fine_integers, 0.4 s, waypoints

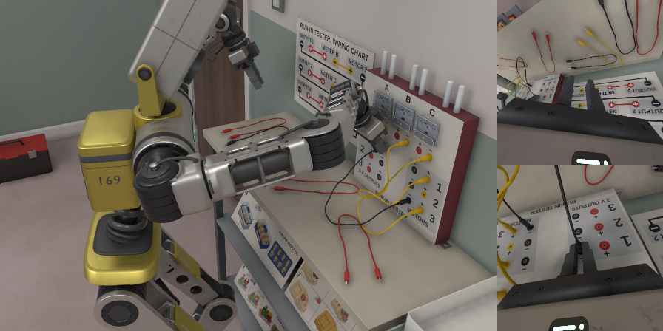R 584 99 164, 56 18 -81, -30 95 0, 10. L 310 387 245, 45 -15 -88, 31 95 0, 23. Base. Camera 111 -972 798, 10 85 -52, 99 -13 -1
58420,9862,16357,-3829,24889,1288,1045,31045,38671,24473,4222,26237,-1044,2282,0,0,0

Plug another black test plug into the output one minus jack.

58902,9915,16326,-3753,24685,1293,2345,31608,34760,24243,5573,25925,-1453,2282,-30,-15,-5
